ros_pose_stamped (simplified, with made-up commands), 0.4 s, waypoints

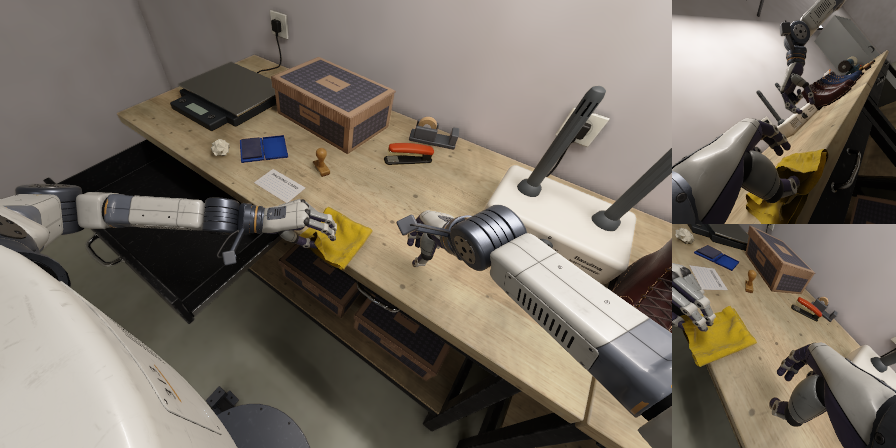R 560 -110 995, -8 12 -99, 85 53 0, 33, tips 15 23 124, 24 71 125, 6 71 125, -10 40 66, -21 39 60. L 493 82 945, 46 -54 -71, -46 54 -71, 39, tips 15 -20 125, 24 -74 125, 7 -74 126, -10 -40 66, -22 -39 60. Base. Camera 167 -186 1510, 52 37 -77, 61 -79 3
right_pose: {position: {x: 0.5598, y: -0.1104, z: 0.9947}, orientation: {x: -0.482, y: -0.873, z: -0.035, w: 0.063}}
right_gripper: {position: 0.0331}
right_thumb: {thumb_x: 0.0151, thumb_y: 0.0230, thumb_z: 0.1239}
right_index: {index_x: 0.0236, index_y: 0.0711, index_z: 0.1250}
right_middle: {middle_x: 0.0062, middle_y: 0.0709, middle_z: 0.1249}
right_ring: {ring_x: -0.0099, ring_y: 0.0402, ring_z: 0.0661}
right_little: {little_x: -0.0213, little_y: 0.0389, little_z: 0.0596}
left_pose: {position: {x: 0.4931, y: 0.0820, z: 0.9454}, orientation: {x: -0.319, y: 0.868, z: -0.358, w: 0.132}}
left_gripper: {position: 0.0391}
left_thumb: {thumb_x: 0.0147, thumb_y: -0.0196, thumb_z: 0.1245}
left_index: {index_x: 0.0239, index_y: -0.0738, index_z: 0.1251}
left_middle: {middle_x: 0.0066, middle_y: -0.0737, middle_z: 0.1255}
left_ring: {ring_x: -0.0100, ring_y: -0.0402, ring_z: 0.0660}
left_little: {little_x: -0.0216, little_y: -0.0387, little_z: 0.0596}
base: {forward: 0.0000, left: 0.0000, turn_left: 0.000}

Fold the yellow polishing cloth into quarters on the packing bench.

right_pose: {position: {x: 0.5595, y: -0.1103, z: 0.9948}, orientation: {x: -0.482, y: -0.873, z: -0.035, w: 0.063}}
right_gripper: {position: 0.0330}
right_thumb: {thumb_x: 0.0152, thumb_y: 0.0227, thumb_z: 0.1240}
right_index: {index_x: 0.0236, index_y: 0.0713, index_z: 0.1250}
right_middle: {middle_x: 0.0062, middle_y: 0.0710, middle_z: 0.1249}
right_ring: {ring_x: -0.0099, ring_y: 0.0402, ring_z: 0.0662}
right_little: {little_x: -0.0211, little_y: 0.0389, little_z: 0.0597}
left_pose: {position: {x: 0.4894, y: 0.0848, z: 0.9423}, orientation: {x: -0.316, y: 0.869, z: -0.358, w: 0.129}}
left_gripper: {position: 0.0253}
left_thumb: {thumb_x: 0.0148, thumb_y: -0.0264, thumb_z: 0.1245}
left_index: {index_x: 0.0239, index_y: -0.0673, index_z: 0.1251}
left_middle: {middle_x: 0.0066, middle_y: -0.0638, middle_z: 0.1256}
left_ring: {ring_x: -0.0100, ring_y: -0.0399, ring_z: 0.0664}
left_little: {little_x: -0.0214, little_y: -0.0388, little_z: 0.0597}
base: {forward: 0.0000, left: 0.0002, turn_left: 0.000}
